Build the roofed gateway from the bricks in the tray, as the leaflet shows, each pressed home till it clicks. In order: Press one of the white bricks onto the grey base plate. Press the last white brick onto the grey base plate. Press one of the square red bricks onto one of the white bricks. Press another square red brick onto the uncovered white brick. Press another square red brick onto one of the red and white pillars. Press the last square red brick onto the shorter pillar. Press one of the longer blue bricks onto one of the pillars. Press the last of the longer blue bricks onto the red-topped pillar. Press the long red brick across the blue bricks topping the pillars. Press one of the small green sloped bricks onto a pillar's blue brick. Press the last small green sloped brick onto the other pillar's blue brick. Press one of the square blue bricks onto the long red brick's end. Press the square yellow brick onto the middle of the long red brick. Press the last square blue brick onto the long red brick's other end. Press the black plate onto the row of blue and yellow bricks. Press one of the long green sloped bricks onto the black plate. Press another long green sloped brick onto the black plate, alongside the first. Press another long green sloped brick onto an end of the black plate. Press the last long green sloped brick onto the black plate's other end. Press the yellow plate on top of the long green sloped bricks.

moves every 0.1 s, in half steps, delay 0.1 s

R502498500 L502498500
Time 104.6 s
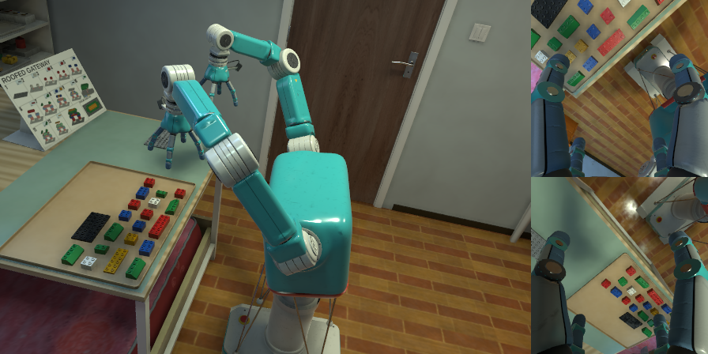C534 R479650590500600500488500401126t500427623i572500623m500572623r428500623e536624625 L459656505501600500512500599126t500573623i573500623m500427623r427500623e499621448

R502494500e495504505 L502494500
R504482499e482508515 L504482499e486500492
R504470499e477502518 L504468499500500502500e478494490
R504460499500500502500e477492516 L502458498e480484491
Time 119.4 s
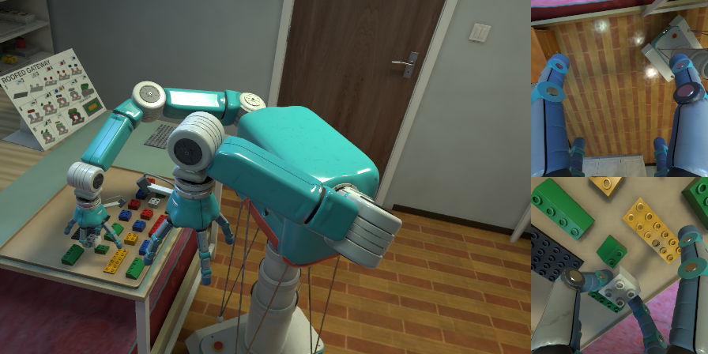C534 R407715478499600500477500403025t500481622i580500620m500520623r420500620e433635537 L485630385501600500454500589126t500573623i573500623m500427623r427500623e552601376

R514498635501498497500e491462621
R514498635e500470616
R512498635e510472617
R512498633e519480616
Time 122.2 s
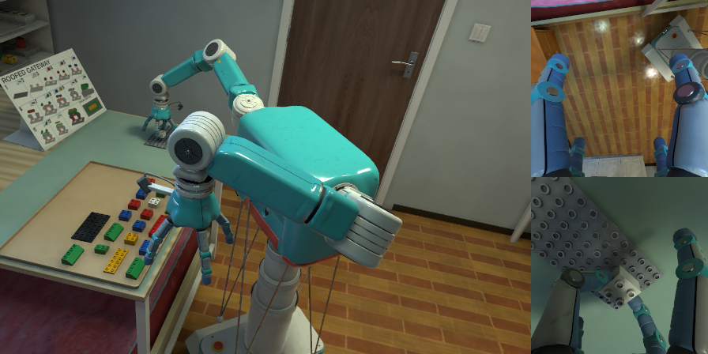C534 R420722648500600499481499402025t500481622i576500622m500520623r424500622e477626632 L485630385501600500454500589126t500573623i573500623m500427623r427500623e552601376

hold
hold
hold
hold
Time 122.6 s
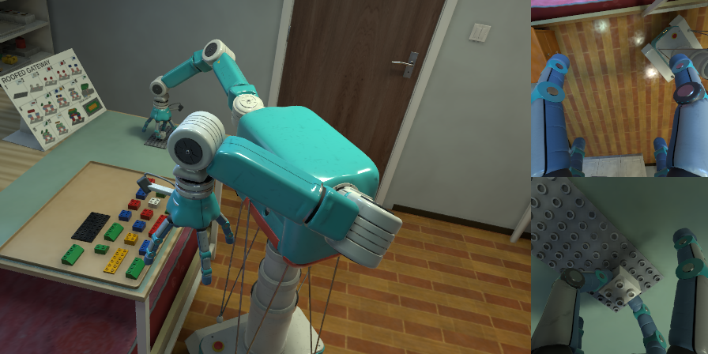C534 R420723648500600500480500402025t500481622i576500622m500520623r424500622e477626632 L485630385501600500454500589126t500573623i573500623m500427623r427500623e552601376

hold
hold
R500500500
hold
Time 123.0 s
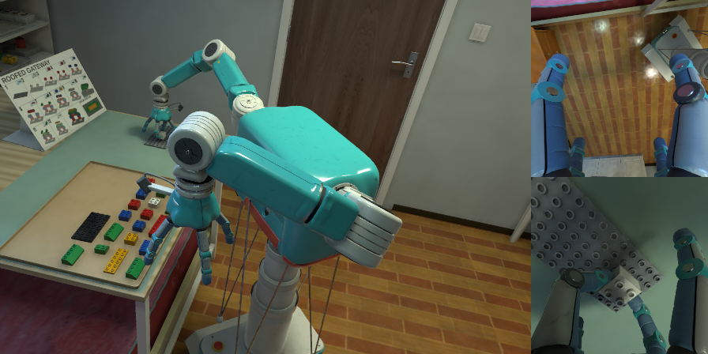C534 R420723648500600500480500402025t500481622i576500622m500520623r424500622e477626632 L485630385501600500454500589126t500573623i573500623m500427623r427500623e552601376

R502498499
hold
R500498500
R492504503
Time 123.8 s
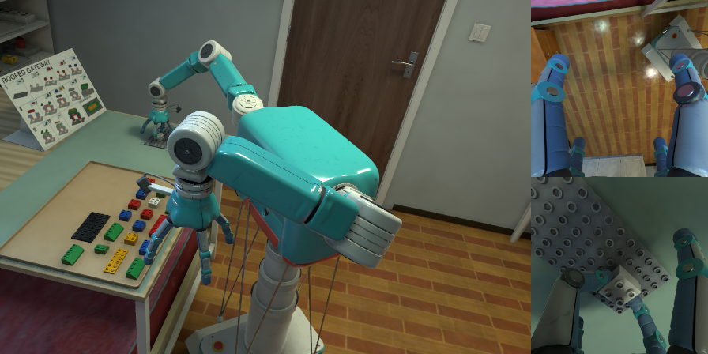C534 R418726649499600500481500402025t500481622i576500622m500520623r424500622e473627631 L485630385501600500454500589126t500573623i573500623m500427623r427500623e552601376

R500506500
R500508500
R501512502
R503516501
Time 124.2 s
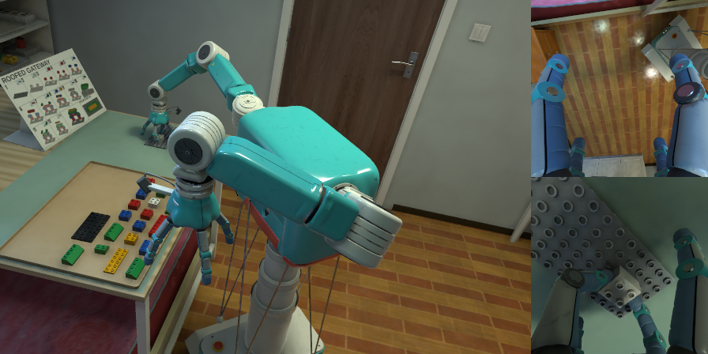C534 R418727648500600500481500402025t500481622i576500622m500520622r424500622e471628630 L485630385501600500454500589126t500573623i573500623m500427623r427500623e552601376

R503520501
R503516501
hold
hold
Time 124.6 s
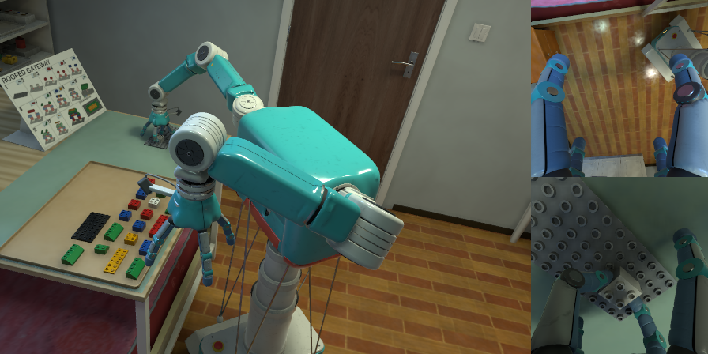C534 R418728648499600500481499402025t500482621i576500622m500520622r424500622e470628629 L485630385501600500454500589126t500573623i573500623m500427623r427500623e552601376

R502510499t500517491i499500500m500474485r501500500
R502504499t500506498i499500500m500490497r501500500
R502500499t500499500i501500500m500500501r499500500
R502494499t500498500i501500500m500501500r499500500
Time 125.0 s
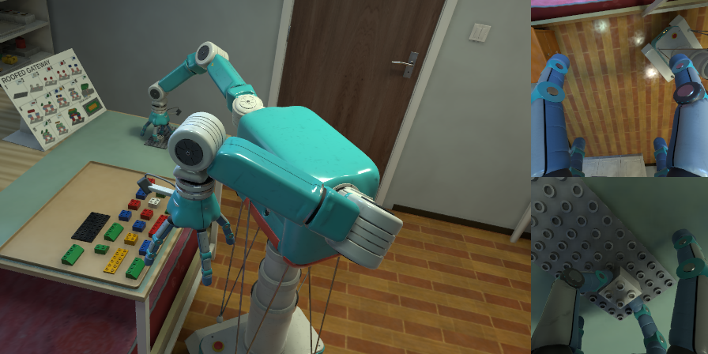C534 R418728648499600500481499402026t500481622i575500622m500521623r425500622e471628629 L485630385501600500454500589126t500573623i573500623m500427623r427500623e552601376

R503478501t500497500m500502500
R503458497t500497499m500503499
R506440473t500486500i509500495m500513499r491500495e543480515
R510438444t500479501i512500493m500521500r486500491
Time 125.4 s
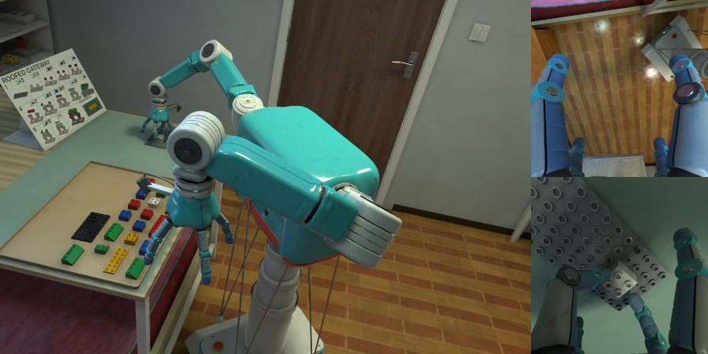C534 R419722647500600500481499402033t500477622i577500622m500524623r423500622e474627631 L485630386501600500454500589126t500573623i573500623m500427623r427500623e552601376

R516452410i511500493r486500491
R518468380500502500500i511500493r489500492
R522478368i509500493r492500494
R524480365i507500494
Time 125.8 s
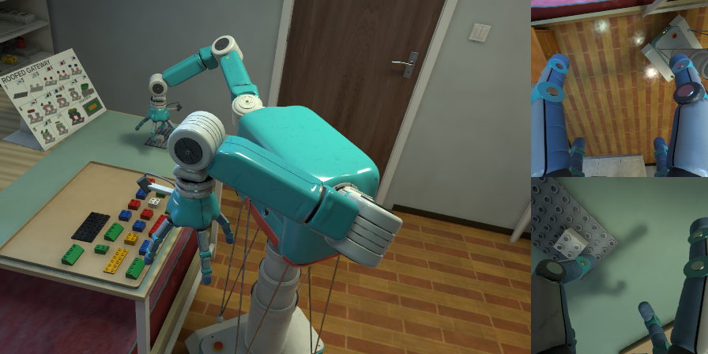C534 R422713626499600500480500402072t500457623i590500613m500543623r408500612e484622633 L485630386501600500454500589126t500573623i573500623m500427623r427500623e552601376

R526482366i504500496r497500497
R526482364497502499500
R524484365i502500499r499500499
R522484366i501500500
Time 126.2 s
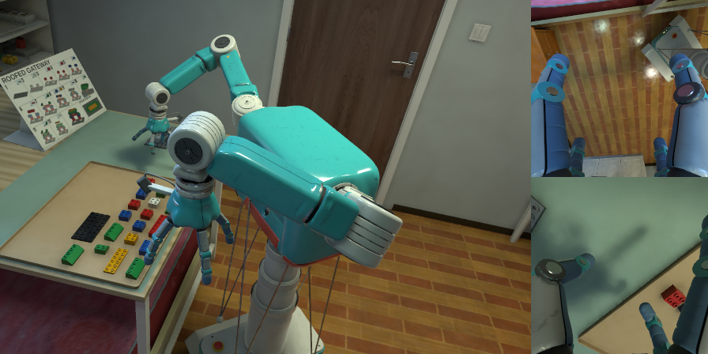C534 R427710597500600500480500402073t500457623i595500609m500544623r405500609e482622633 L485630385501600500454500589126t500573623i573500623m500427623r427500623e552601376

R524488365500502500500
R526492364
R524496367
R523502370e403518434
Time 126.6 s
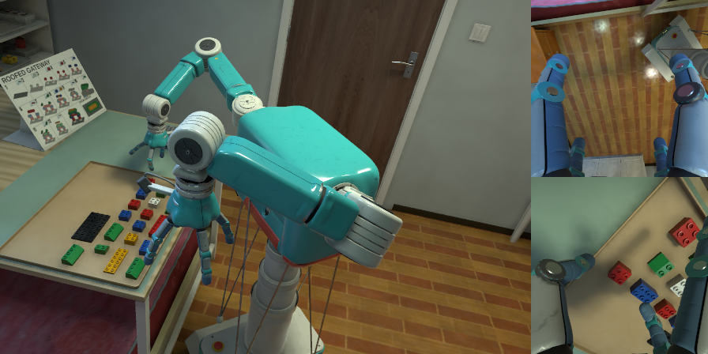C534 R433708568500600501479500402073t500457623i596500609m500544623r404500608e468624627 L485630385501600500454500589126t500573623i573500623m500427623r427500623e552601376

R521510383500502500500
R519518401
R515522425
R510518450497502499500
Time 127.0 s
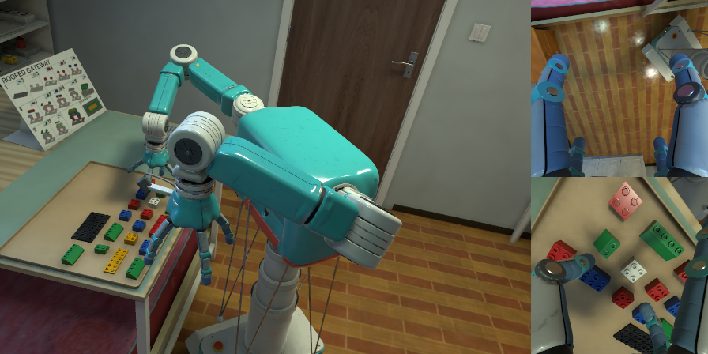C534 R437711544500600501478501402073t500457623i596500609m500544623r404500608e449629612 L485630385501600500454500589126t500573623i573500623m500427623r427500623e552601376

R506510475
hold
hold
hold
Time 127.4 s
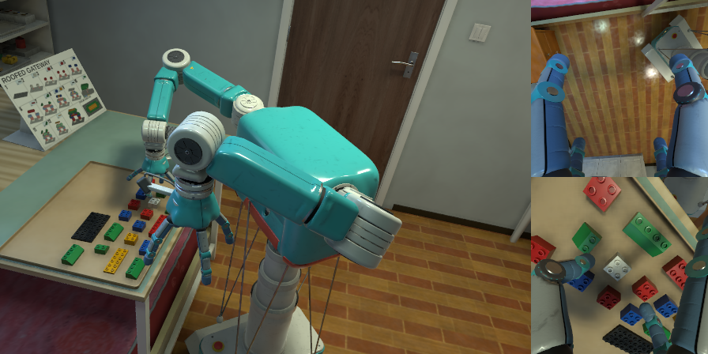C534 R438713539500600500477500403073t500457623i596500609m500544623r404500608e443631606 L485630385501600500454500589126t500573623i573500623m500427623r427500623e552601376

hold
R496530499t500504500m500496500
R494560500t500512500m500488500
R496564499501500502500
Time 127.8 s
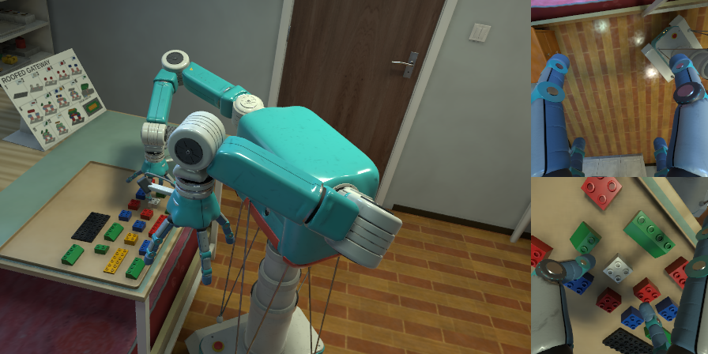C534 R437718539500600500477500403070t500459623i596500609m500542623r404500608e443632605 L485630385501600500454500589126t500573623i573500623m500427623r427500623e552601376

R498546501t500512500m500488500
R501528502t500512500m500488500
R501514502t500512500m500488500
Rt500512500m500488500
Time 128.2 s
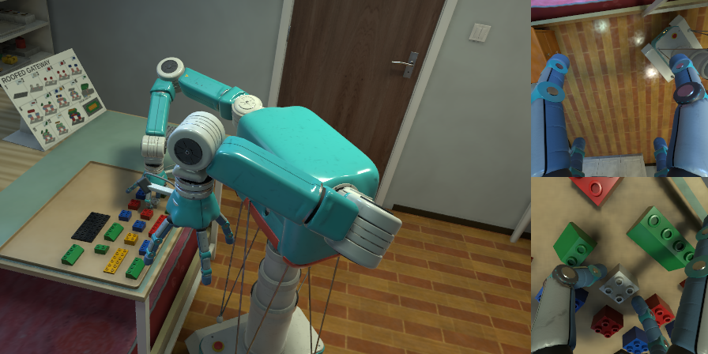C534 R436727539500600500477500403039t500475623i596500609m500528623r404500608e440638603 L485630385501600500454500589126t500573623i573500623m500427623r427500623e552601376

R502500499t500505500m500490500
Rt500501500m500499500
Rt500509495i499500501m500487493r502500502
R503494501t500519489i496500503m500475485r504500504
R503474501t500524486i494500505m500468479r505500504e504478505
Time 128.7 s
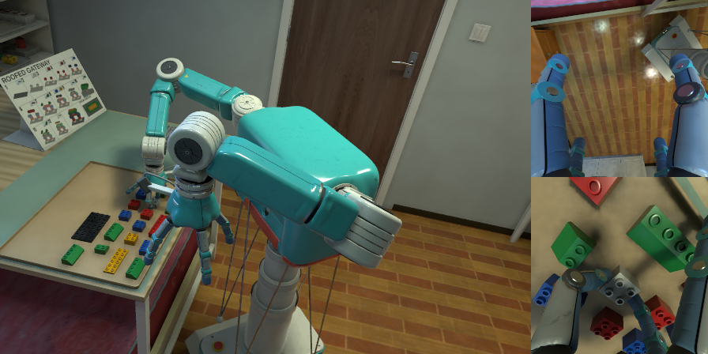C534 R436727539499600500477500403028t500480623i596500609m500521623r404500609e440639603 L485630385501600500454500589126t500573623i573500623m500427623r427500623e552601376

R500450506t500523486r505500504
R496440531t500523486i495500504m500468479r505500504
R494446563i495500504r505500504
R491464596i494500504r506500504
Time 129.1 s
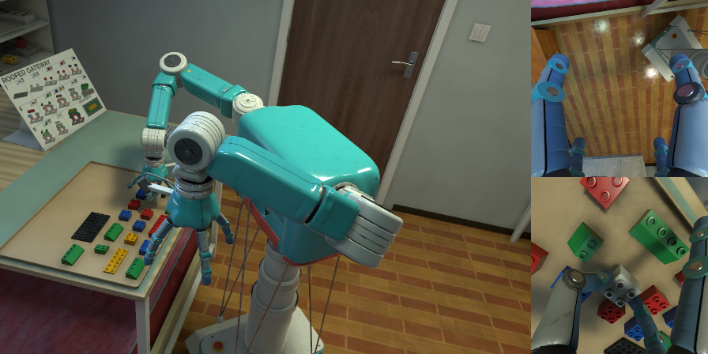C534 R436719542499600500477500403025t500482622i590500614m500521623r410500613e443633606 L485630385501600500454500589126t500573623i573500623m500427623r427500623e552601376

R491484617
R491496628r504500503
R489498628i496500502m500467478r505500503
R488498627500498500500
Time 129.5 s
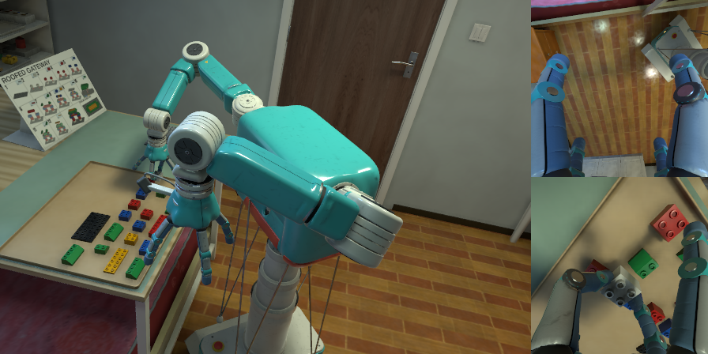C534 R434715565499600500477500403025t500482622i584500618m500521623r415500617e461627623 L485630385501600500454500589126t500573623i573500623m500427623r427500623e552601376

R488498627i496500502r501500501
R489500628i496500502r501500500e570488527
R489500628e562492521
R488498627i496500502r500500499
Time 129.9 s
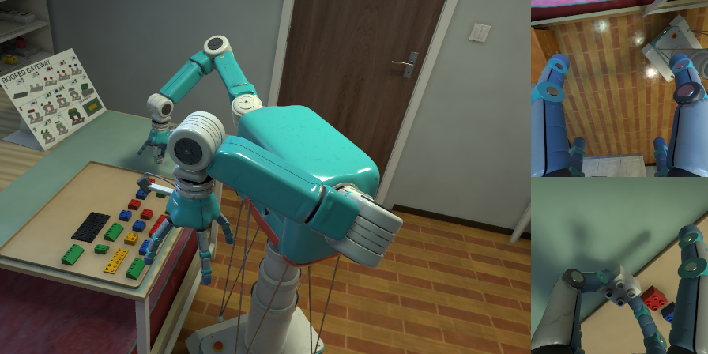C534 R431715593500600500478500402025t500482622i580500620m500521623r418500619e478622632 L485630385501600500454500589126t500573623i573500623m500427623r427500623e552601376

R488498627r502500501
R490500626500498500500r504500502
R488500627
R489498628
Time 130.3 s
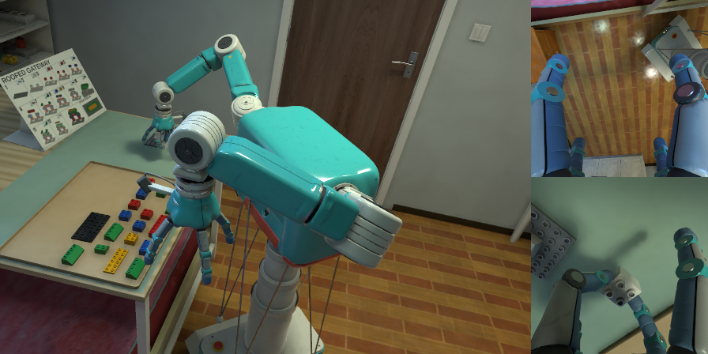C534 R428716620500600499478499402025t500482622i577500622m500521623r421500620e487621634 L485630386501600500454500589126t500573623i573500623m500427623r427500623e552601376

R488498627502498499500
R488500627
R489502624
R490506613
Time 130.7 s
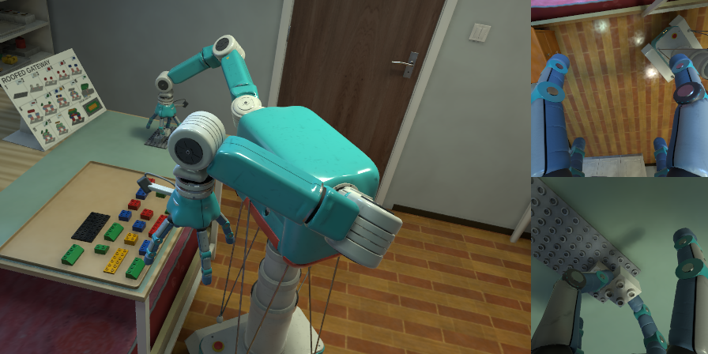C534 R426716647500600499479500402025t500482622i576500622m500521623r424500622e484622634 L485630385501600500454500589126t500573623i573500623m500427623r427500623e552601376

R490510601501498502500
R492514577
R493516555503498501500
R498522530
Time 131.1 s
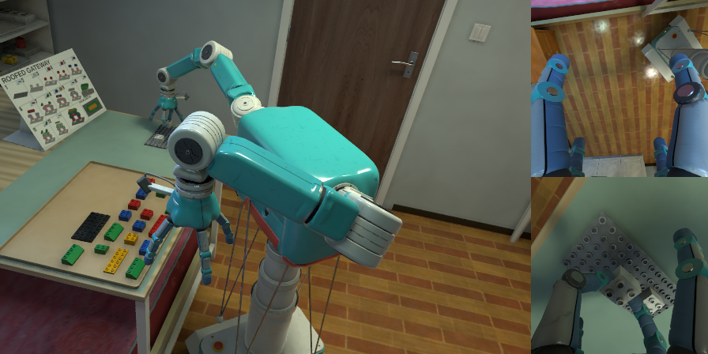C534 R423719668500600499480499402025t500482622i576500622m500521623r424500622e473628631 L485630386501600500454500589126t500573623i573500623m500427623r427500623e552601376

R499526511
R501520502
R500510500e499510503
hold
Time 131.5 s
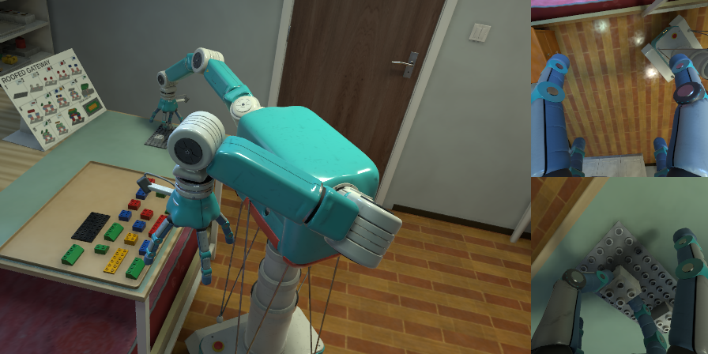C534 R423724672500600500480500402025t500482622i576500622m500521623r424500622e467633629 L485630386501600500454500589126t500573623i573500623m500427623r427500623e552601376

hold
hold
hold
R500504500499498503500
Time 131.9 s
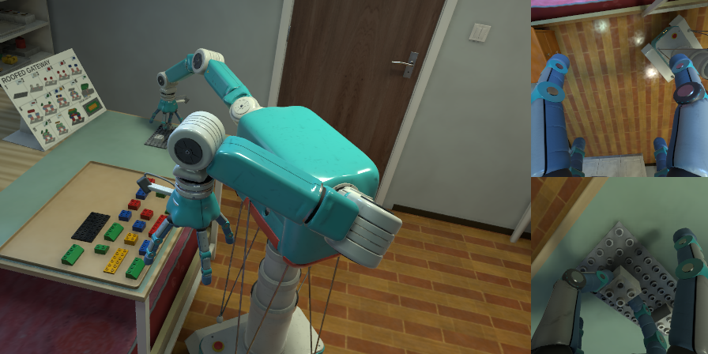C534 R423724672500600500480500402025t500482622i576500622m500521623r424500622e468633629 L485630385501600500454500589126t500573623i573500623m500427623r427500623e552601376

R501510502
R501510502
R502508499
R502508499
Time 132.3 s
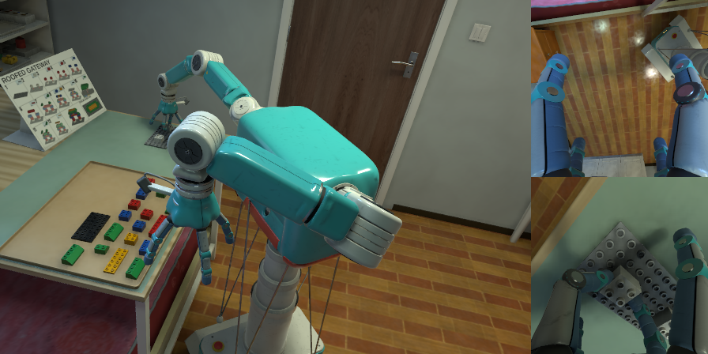C534 R423727672499600500481499402025t500482622i576500622m500521623r424500622e467634629 L485630386501600500454500589126t500573623i573500623m500427623r427500623e552601376

R502512499
R502518499e501514502
R502522499
R502518499
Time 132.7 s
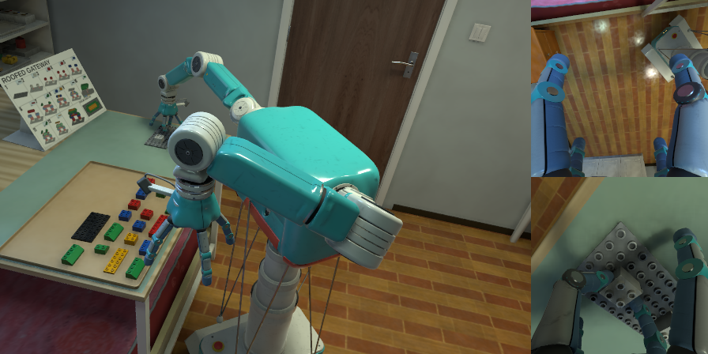C534 R423728672498600500481499402025t500483622i576500622m500521622r424500622e467636629 L485630385501600500454500589126t500573623i573500623m500427623r427500623e552601376

Rt500521488i499500500m500467479r501500500
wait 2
R501510497t500512495m500482492
R501506497t500501500i501500500m500499500r499500500
R501502497t500499500m500501500
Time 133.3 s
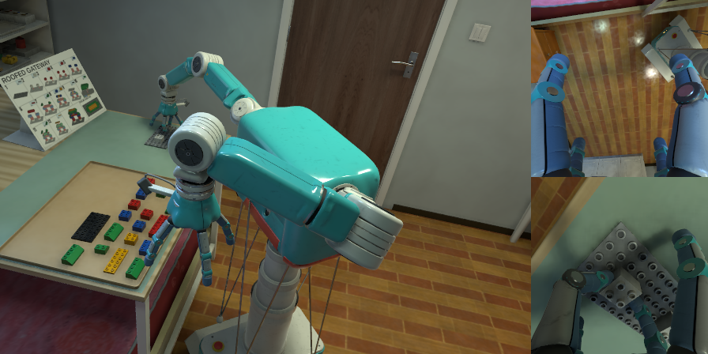C534 R423728672498600500481499402026t500482622i575500622m500521622r425500622e467636629 L485630385501600500454500589126t500573623i573500623m500427623r427500623e552601376

R501494497t500498500m500502500
R502476499t500497500m500503500
R501456496t500491500i505500497m500507500r495500497
R501444472t500481500i512500493m500516500r488500493
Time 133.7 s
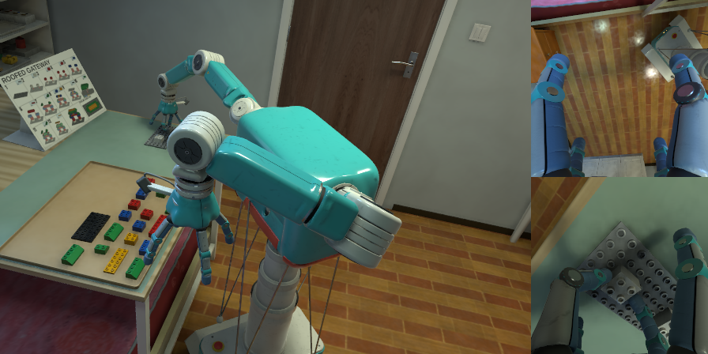C534 R423725672499600500481499402032t500479622i576500622m500525623r424500622e468634630 L485630386501600500454500589126t500573623i573500623m500427623r427500623e552601376

R500444443t500479500m500518500r486500491
R498456408t500485500i511500493r489500493
R499472380i510500493r491500493
R499482367i508500494m500503500r493500495
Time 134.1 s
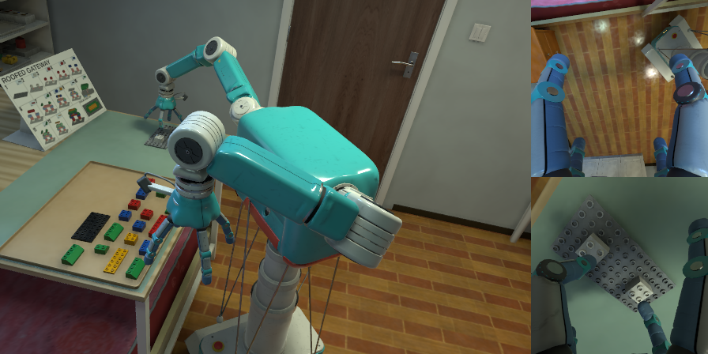C534 R423715657498600500481500402070t500458623i589500614m500542623r410500613e477623631 L485630386501600500454500589126t500573623i573500623m500427623r427500623e552601376

R498486365
R498488365497500499500i502500498
R498488365
R498488365i501500499
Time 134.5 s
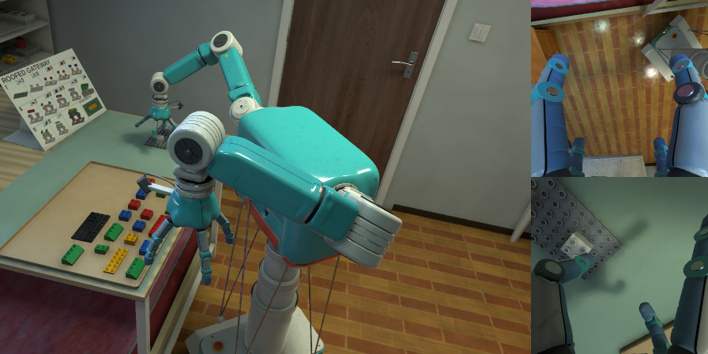C534 R422712628499600500482500402073t500457623i595500610m500543623r404500609e483618631 L485630385501600500454500589126t500573623i573500623m500427623r427500623e552601376

R498486363i503500497
R498486365
R498488365499502498500i503500497
R498488365
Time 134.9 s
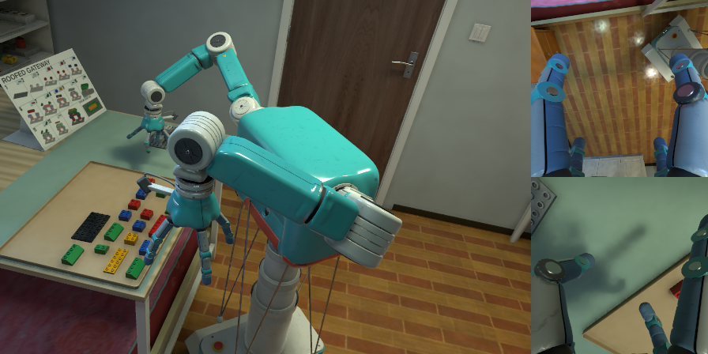C534 R422710599499600500482500402073t500457623i594500610m500543623r404500609e479619630 L485630385501600500454500589126t500573623i573500623m500427623r427500623e552601376

R498488365i502500498
R499492367
R498494365
R498498365
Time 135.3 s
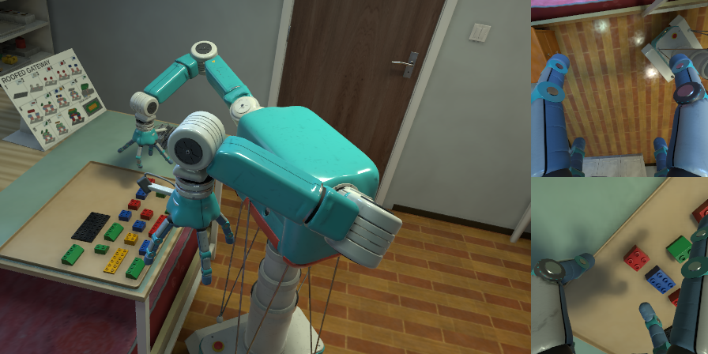C534 R421708570499600500481500402073t500457623i594500611m500543623r404500609e465628626 L485630385501600500454500589126t500573623i573500623m500427623r427500623e552601376

R498502370
R498512382
R500518401
R500520426
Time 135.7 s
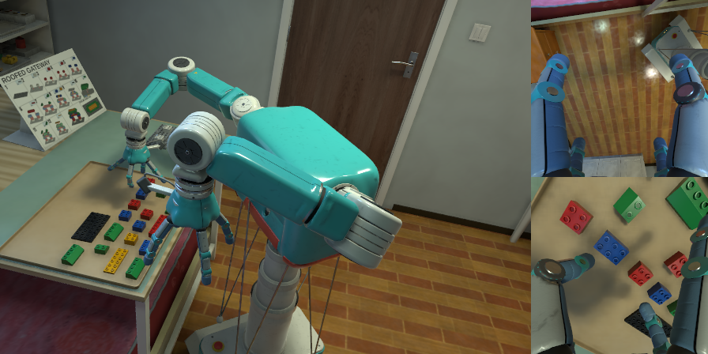C534 R421710543500600500481500402073t500457623i594500611m500543623r404500609e447639612 L485630385501600500454500589126t500573623i573500623m500427623r427500623e552601376

R500518449
R502510476
R502502493500498500500
hold
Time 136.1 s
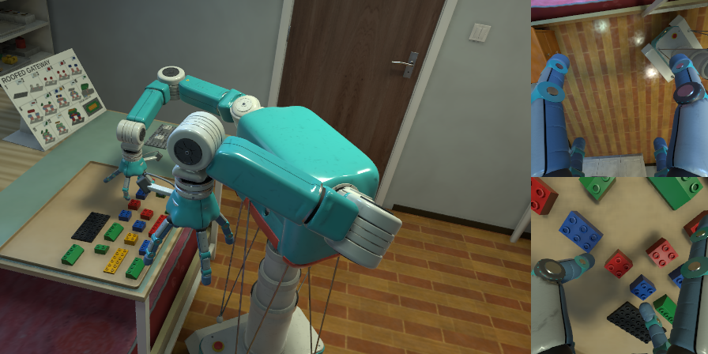C534 R421713534500600500481500402073t500457623i594500611m500543623r404500609e440646603 L485630385501600500454500589126t500573623i573500623m500427623r427500623e552601376

hold
R501530502t500504500m500496500
R501560502500496500500t500512500m500488500
R501562502m500488500e495524491
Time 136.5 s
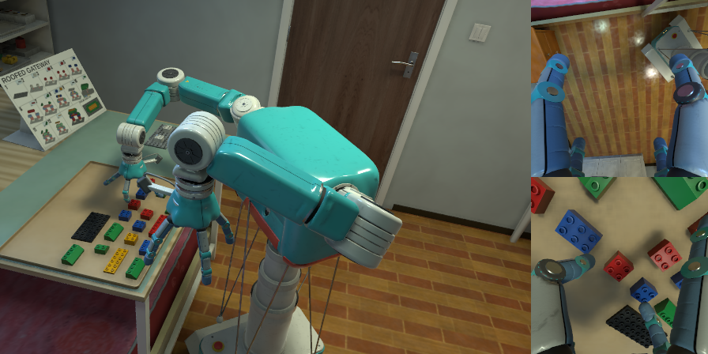C534 R421718534500600500482500402070t500458623i594500611m500542623r404500609e440647603 L485630385501600500454500589126t500573623i573500623m500427623r427500623e552601376

R501546502t500512500m500488500e497520492
R503528501t500511500m500488500e499514496
R503514501t500511500m500488500
Rt500511500m500488500
